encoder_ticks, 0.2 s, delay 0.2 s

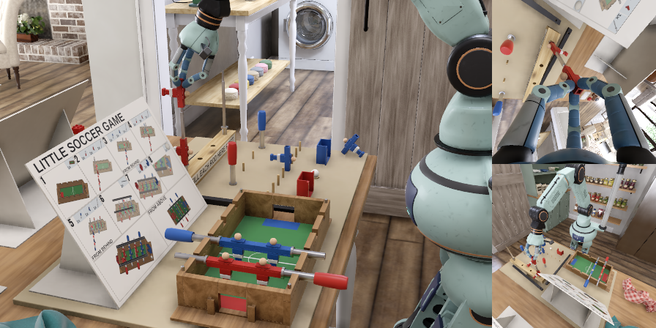R joints 6 29 89 7 33 -9, 642 -59 294, 42 1 -91, 91 -3 42, 8, tips 0 -7 146, 13 7 147, -12 8 146. Torso joints 315. Base. Camera 125 1243 661, 25 -89 -39, -96 -26 -2
2122,2374,3064,2123,2420,1943,8,0,-7,146,13,7,147,-12,8,146,315,0,0,2048

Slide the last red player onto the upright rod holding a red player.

2123,2424,3094,2151,2345,1914,0,0,-2,144,0,2,140,1,4,140,315,0,0,2048
